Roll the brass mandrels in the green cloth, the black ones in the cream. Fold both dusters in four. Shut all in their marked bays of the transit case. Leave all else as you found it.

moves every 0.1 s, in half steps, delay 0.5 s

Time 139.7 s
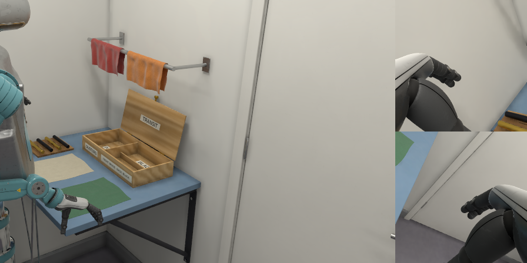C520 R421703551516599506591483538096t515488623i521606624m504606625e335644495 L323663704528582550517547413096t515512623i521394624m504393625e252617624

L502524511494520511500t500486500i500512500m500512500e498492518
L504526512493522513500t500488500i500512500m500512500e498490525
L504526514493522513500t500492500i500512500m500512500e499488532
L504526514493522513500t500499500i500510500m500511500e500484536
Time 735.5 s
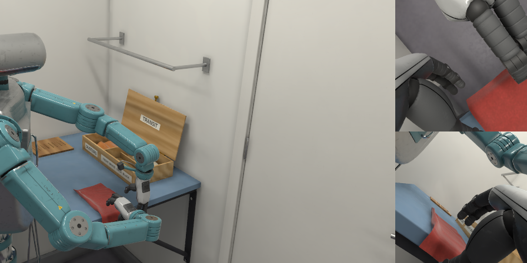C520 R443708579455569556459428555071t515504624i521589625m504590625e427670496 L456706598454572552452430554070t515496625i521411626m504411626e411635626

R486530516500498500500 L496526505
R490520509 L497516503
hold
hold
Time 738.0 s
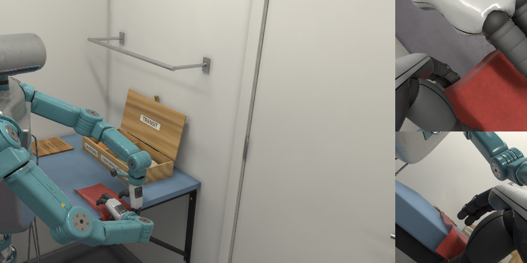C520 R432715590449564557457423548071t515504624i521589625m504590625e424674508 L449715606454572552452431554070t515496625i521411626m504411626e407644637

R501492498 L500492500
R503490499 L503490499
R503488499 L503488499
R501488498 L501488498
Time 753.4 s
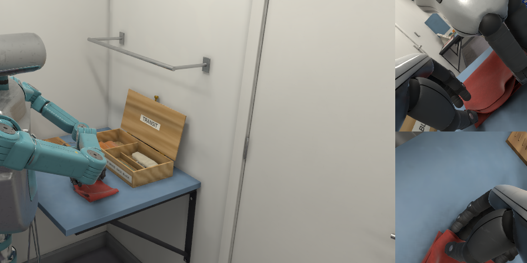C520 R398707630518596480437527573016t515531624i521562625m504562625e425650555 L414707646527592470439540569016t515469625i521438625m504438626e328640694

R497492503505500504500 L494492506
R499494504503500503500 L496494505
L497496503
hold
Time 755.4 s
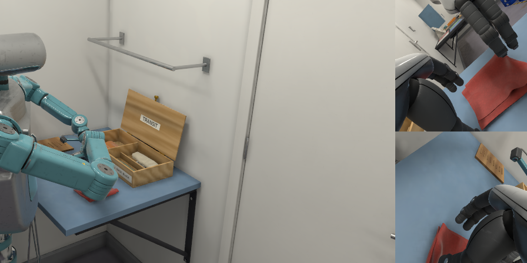C520 R403696620502600499444502583052t515513624i521580625m504580625e438651535 L412701648522594476437533570081t515501625i521405626m504405626e327633696

R529482455506522502500 L503498484505498504500
R531482454506522502500 L504498482507498505500
R531482454506522502500 L505498480506498506500
R532484456506522502500 L507500481504498506500
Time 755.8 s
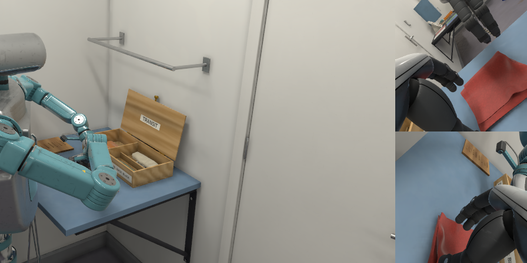C520 R409692611499600504455496589052t515513624i521580625m504580625e441652522 L413700647519596479435528571083t515503624i521405626m504405626e328632696

R534484459506522502500 L505498480504498506500
R533486461505522504500 L505500480506498506500
R532486464504522501500 L505498480507498505500
R531488466502522501500 L505498479505498504500
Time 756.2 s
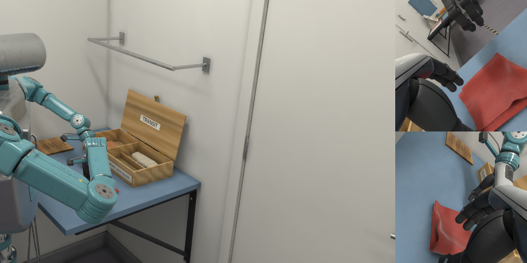C520 R416688601499600509470491595052t515513624i521580625m504580625e442653508 L414700643515597484433522571083t515503624i521405626m504405626e330633697

R532488469502522501500 L503500480505498504500e520506498
R532490469502522501500 L504500482504498506500
R531490471503520499500 L503500484504498506500
R529490472501520498500 L503502486505498504500
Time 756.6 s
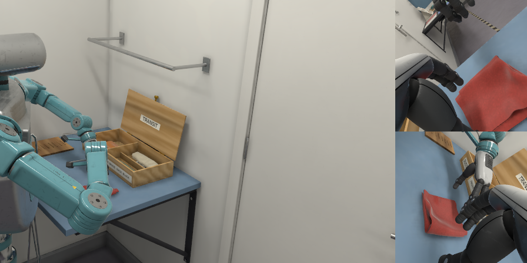C520 R423684593498599513487487598052t515513624i521580625m504580625e441652494 L415700639511599488431516571083t515503624i521405626m504405626e334635696

R526490473500520500500 L503504486505498504500
R526492475502520501500 L503506486
R526492475502520501500 L503508486503500503500
R523494476500520500500 L500510487505500504500
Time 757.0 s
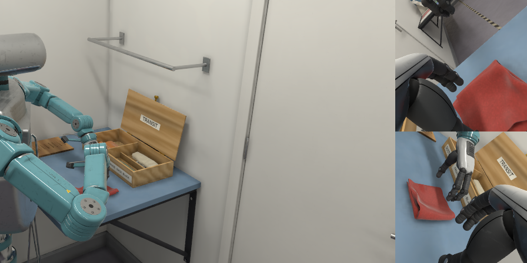C520 R430682586501599515503485599052t515513624i521580625m504580625e439651485 L416700635508599492429511570083t515503624i521405626m504405626e338637696

R522494480500518500500 L501512490
R519494481501516498500 L501512490503500503500
R519494481501516498500 L501512492503498503500
R519496483502514501500 L500512489503498503500
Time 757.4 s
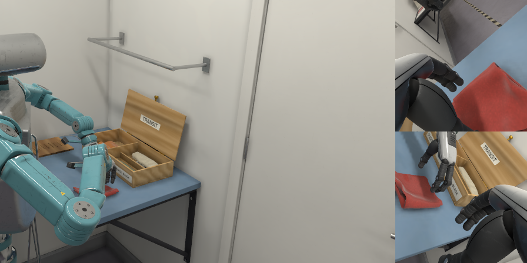C520 R436680580503599516518484597052t515513624i521580625m504580625e436650478 L416701632505600495428507569083t515503624i521405626m504405626e341640695

R514498486502512501500 L499512491
R513498488500512500500 L500510494501500503500
R509498493 L501506496
L501502498
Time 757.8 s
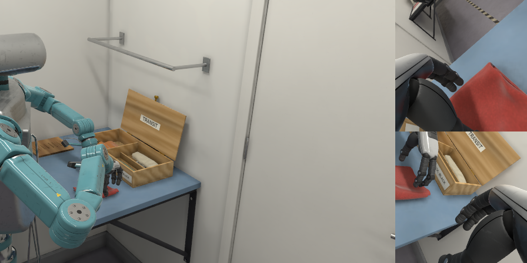C520 R441678576506599516531483594052t515513624i521580625m504580625e435649474 L416703630503600498428504569083t515503624i521405626m504405626e343643694

hold
hold
L500502500
L500506500
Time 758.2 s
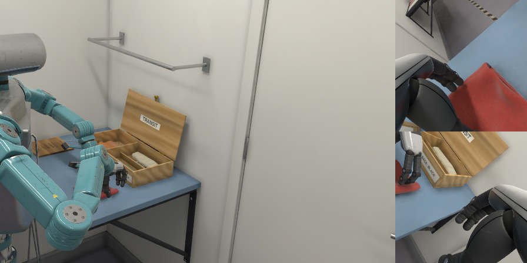C520 R444678573507598516539483590052t515513624i521580625m504580625e433648471 L416706628501600499427501569083t515503624i521405626m504405626e345645693

L500510500
L501512498
L501510498
L501510498
L500510500
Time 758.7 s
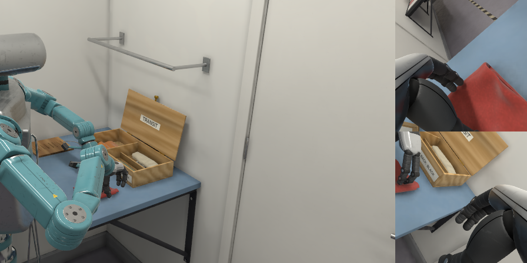C520 R444678572507598516539483590052t515513624i521580625m504580625e433648471 L416706628501600499427501569083t515503624i521405626m504405626e345646692

L500508500
hold
L500502500
hold
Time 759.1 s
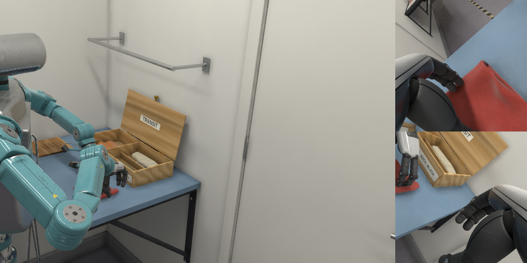C520 R444678573507598516539483590052t515513624i521580625m504580625e433648471 L416708628501600499427501569083t515503624i521405626m504405626e346647692

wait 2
L500502500
L500504500
L500506500
hold
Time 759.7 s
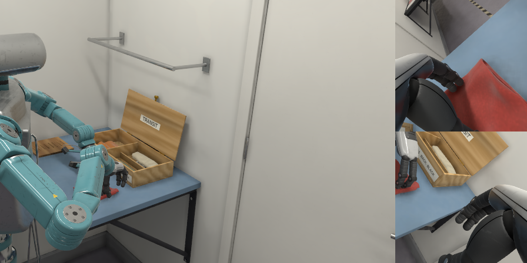C520 R444678573507598516539483590052t515513624i521580625m504580625e433648471 L416710628501600499427501569083t515503624i521405626m504404626e346647692

L500504500
L500506500i500499500
Lm500499499
hold
hold
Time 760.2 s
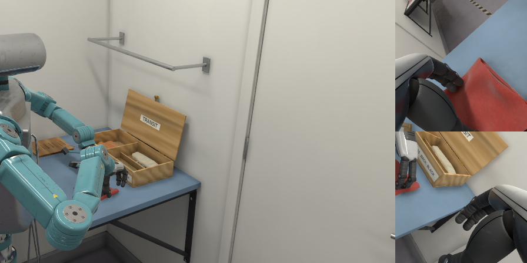C520 R444678573507598516539483590052t515513624i521580625m504580625e433648471 L416711628501600499427501569083t515503624i521405626m504404626e346648691

Lt500496500i500504500m500505500
L502502501
L502504501t500496500i500504500m500506501
Lt500495500i500504500m500505501
Lt500495500i500504500m500505500
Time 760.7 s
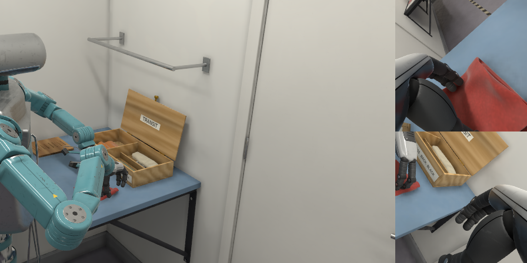C520 R444678573507598516539483590052t515513624i521580625m504580625e433648471 L416711628501600499428501569083t515503624i521404626m504404625e346648691

L500504500t500495500i500504500m500505500
R500500500 Lt500495500i500504500m500505500
Lt500494500i500504500m500505500
Li500504500m500505500
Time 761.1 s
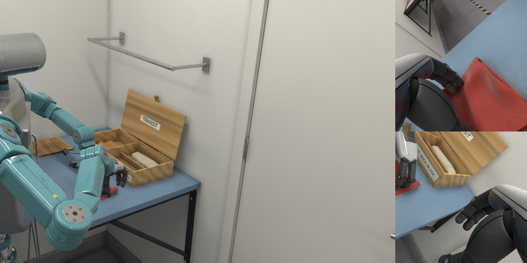C520 R444678572507598516539483590052t515513624i521580625m504580625e433648471 L416711628501600499427501569076t515500624i521408626m504409625e346648691

Lt500494500i500505500m500505500
Lt501494500m500505500
Lt501494500i500505500m500505500
Lt501494500i500505500m500505500
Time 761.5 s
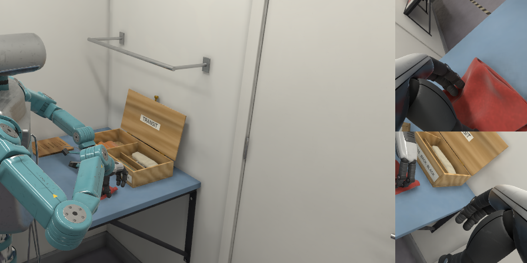C520 R444678572507598516539483590052t515513624i521580625m504580625e433648471 L416711628500600499427501569068t515497624i521412625m504415625e346648691

Lt500494501i500505500m500505500
Lt500494501i500505500m500505500
Lt500494500i500505500m500505500
Li500505500m500505500
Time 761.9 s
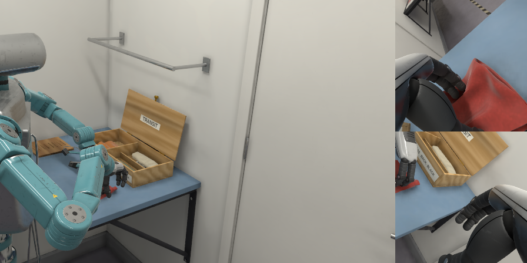C520 R444678572507598516539483590052t515513624i521580625m504580625e433648471 L416711628501600499427501569060t515493624i521417625m504420625e346648691

Li500505500m500505500
Lt501495500i500506500m500505500
Lt501495500i500506500m500505500
Lt501495500i500506500m500505500
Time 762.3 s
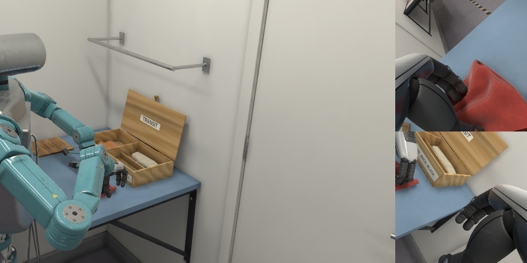C520 R444678572507598516539483590052t515513624i521580625m504580625e433648471 L416711628500600499427501569051t515490625i521422626m504426625e346648691

Lt500495500i500506500m500505500
Lt500495500i500506500m500505500
Lt500495500i500506500m500505500
Lt500494500i500506500m500505500
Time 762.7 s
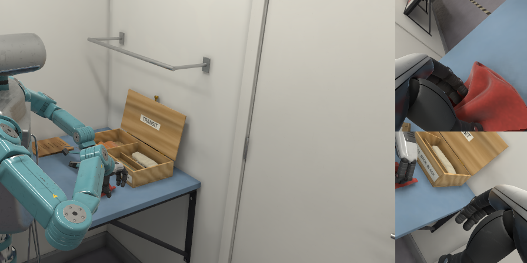C520 R444678572507598516539483590052t515513624i521580625m504580625e433648471 L416711628501600499427501569041t515486624i521428626m504431625e346648691

L498502499t501494500i500507500m500505500
L498504499t501494500i500507500m500505500
L500504500t501494500i500507499m500505500
Lt500494500i500508499m500505500
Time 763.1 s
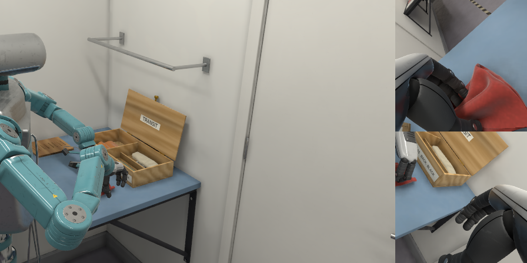C520 R444678572507598516539483590052t515513624i521580625m504580625e433648471 L416711628501600499427501569031t515482624i521434626m505437625e346648691

Lt500494500i500507499m500505500
Lt500493500i500505500m500506500
Lt500493500i500505500m500506500
Lt500492499i500505499m500506499
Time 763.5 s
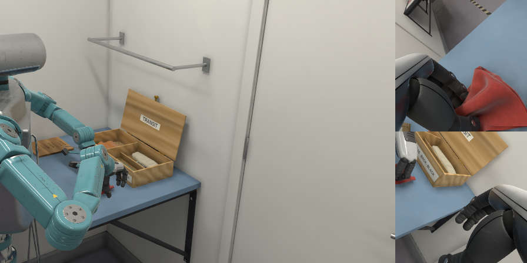C520 R444678572507598516539483590052t515513624i521580625m504580625e433648471 L416711628501600499427501569020t515477624i521441626m505443626e346648691

Lt501493499i500504499m500503499
Lt501487497i499507497m500505497
L499504502t502482496i499509497m500506497
Lt502482495i499510496
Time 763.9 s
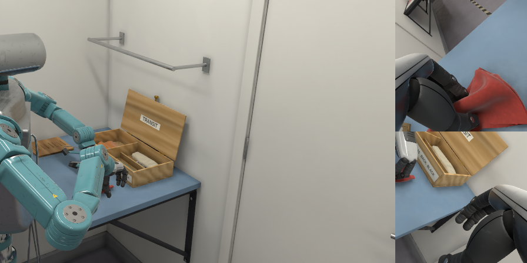C520 R444678572507598516539483590052t515513624i521580625m504580625e433648471 L416711628501600499427501569010t515473625i521448626m504448626e346648691

hold
Lt502483495m501506497
hold
hold
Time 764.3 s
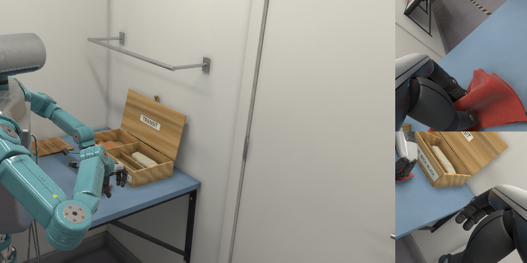C520 R444678572507598516539483590052t515513624i521580625m504580625e433648471 L416711628501600499427501569004t514470625i521451625m504451626e346648691

Lm500506497
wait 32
L500492500
L499484502
L499478502
L497476501
L500474500
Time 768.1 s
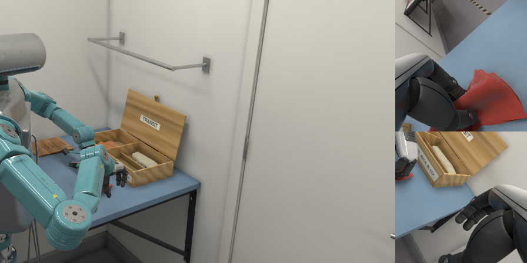C520 R444678572507598516539483590052t515513624i521580625m504580625e433648471 L416711628501600499427501569003t515469625i521451625m504452626e346648691

L501474503
L499472504500498500500
L498472506500496500500
L497470508500494500500
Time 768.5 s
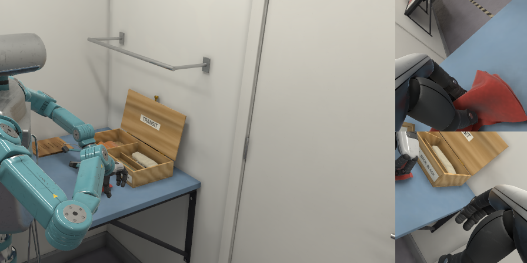C520 R444678572507598516539483590052t515513624i521580625m504580625e433648471 L416708628501600499427501569002t515469625i521451625m504451626e346647692

L496468511500494500500
L497468516500494500500
L496470518500494500500
L495472520502494501500
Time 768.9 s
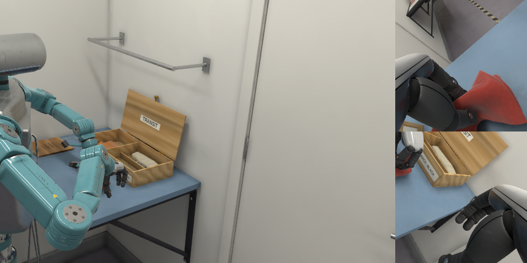C520 R444678572507598516539483590052t515513624i521580625m504580625e433648471 L416702629501600499427501568002t515469625i521451625m504452626e345644693

L495472520500494500500
L494474523500492500500
L492478523500490500500
L493480525500486500500
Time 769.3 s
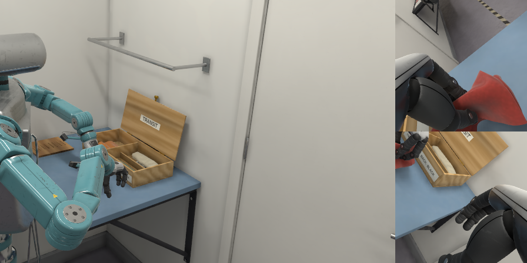C520 R444678572507598516539483590052t515513624i521580625m504580625e433648471 L415695631501600499424501565002t515469625i521451625m504451626e343640695

L492482529500484500500
L491482533500486500500
L489482537500486500500
L489482538500484500500
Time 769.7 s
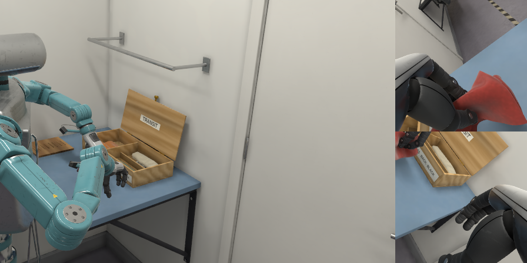C520 R444678572507598516539483590052t515513624i521580625m504580625e433648471 L414689636501600500421501561002t514469625i521451625m504451626e339635696

L489484538500484500500
L490486541500484500500
L489486543500482500500
L489488545500482500500
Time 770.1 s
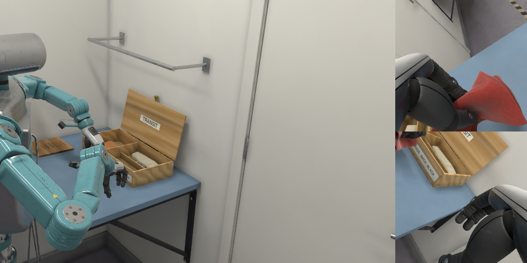C520 R444678572507598516539483590052t515513624i521580625m504580625e433648471 L412685642501600500415501552002t514469625i521452625m504451626e334630698

L491490543500484500500
L493492544500484500500
L494494542502482501500
L494496542502482501500
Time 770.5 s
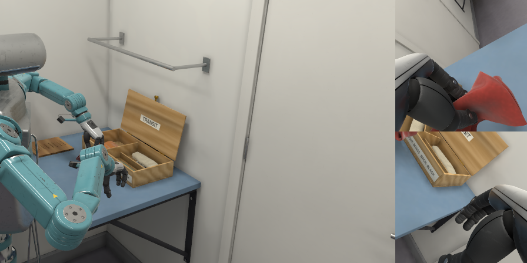C520 R444678572507598516539483590052t515513624i521580625m504580625e433648471 L410682650501600500409501542002t514469625i521452625m504451626e326623698

L494498540500482500500
L494500540500482500500
L496498543500482500500
L497498544500482500500
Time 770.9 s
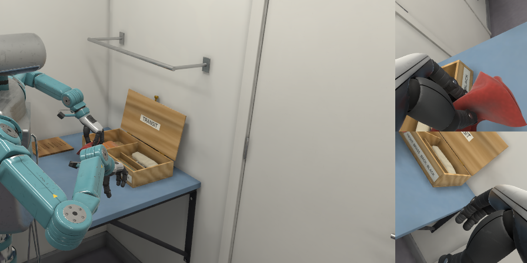C520 R444678572507598516539483590052t515513624i521580625m504580625e433648471 L408679660501600500405502530002t514469625i521452625m504451626e320616697

L498498542500482500500
L498498542500482500500i499510496
L498498542500482500500
L498500542500482500500m500507497
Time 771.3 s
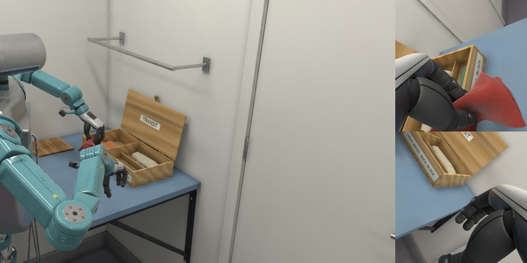C520 R444678572507598516539483590052t515513624i521580625m504580625e433648471 L407679669501600500401501517002t514469625i521452625m504451626e316611696

L498500542500482500500t503482495
L499498544503482499500
L500498542503484499500
L502498541500484500500
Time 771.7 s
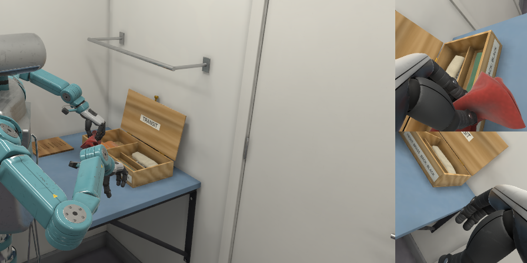C520 R444678572507598516539483590052t515513624i521580625m504580625e433648471 L406678678501600500400501503002t514469625i522452625m504451626e314609695

L502498541500482500500
L503498539500482500500
L503498539500484500500
L503500539500484500500
